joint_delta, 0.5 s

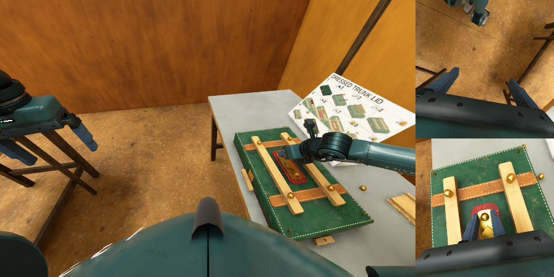R joints 84 75 -108 119 -131 46 51, 473 -318 100, 56 9 -83, 17 -99 1, 26. L joints 144 81 -122 128 -70 102 -113, 310 331 303, 1 0 -100, -34 94 0, 110. Torso joints 417. Base. Head 0 45. Camera 111 0 547, 71 0 -71, 0 -100 0

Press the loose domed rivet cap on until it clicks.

R573433494427725634374500 B500500500 E499500
